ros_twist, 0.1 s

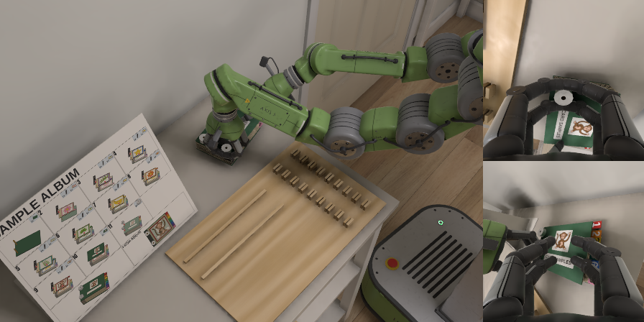R 577 424 71, 33 78 -54, 50 -63 -60, 22, tips 18 -19 147, 18 19 146, -18 19 146, -18 -19 146. L 517 528 37, 0 1 -100, 88 47 0, 0, tips 19 4 131, 18 -4 131, -18 -4 131, -18 5 131. Base. Camera -231 1064 1236, 47 -37 -80, -63 -78 -1

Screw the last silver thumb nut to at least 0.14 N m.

right_twist: {linear: {x: 0.000, y: 0.000, z: 0.000}, angular: {x: 0.00, y: 0.00, z: 0.00}}
right_gripper: {position: 0.022}
right_thumb: {thumb_x: 0.000, thumb_y: 0.000, thumb_z: 0.000}
right_index: {index_x: 0.000, index_y: 0.000, index_z: 0.000}
right_middle: {middle_x: 0.000, middle_y: 0.000, middle_z: 0.000}
right_ring: {ring_x: 0.000, ring_y: 0.000, ring_z: 0.000}
left_twist: {linear: {x: 0.004, y: -0.005, z: -0.002}, angular: {x: 0.00, y: 0.00, z: -1.02}}
left_gripper: {position: 0.000}
left_thumb: {thumb_x: 0.000, thumb_y: 0.028, thumb_z: 0.005}
left_index: {index_x: 0.000, index_y: -0.027, index_z: 0.010}
left_middle: {middle_x: 0.000, middle_y: -0.025, middle_z: 0.010}
left_ring: {ring_x: 0.000, ring_y: 0.029, ring_z: 0.011}
cmd_vel: {linear: {x: 0.000, y: 0.000}, angular: {z: 0.00}}
